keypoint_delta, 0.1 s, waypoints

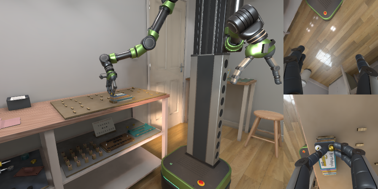R -221 207 1022, -1 100 0, -66 0 75, 15, tips 0 -17 145, 12 15 147, -12 15 147. L 440 82 557, 0 100 0, 97 0 -25, 126, tips 0 75 145, 12 -74 147, -12 -74 147. Base. Camera 295, -1 22 98, 100 3 0

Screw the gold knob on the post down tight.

R500501500499500505502500496t500500500i500500500m500500500 L501500500500500502499500498 B500500500
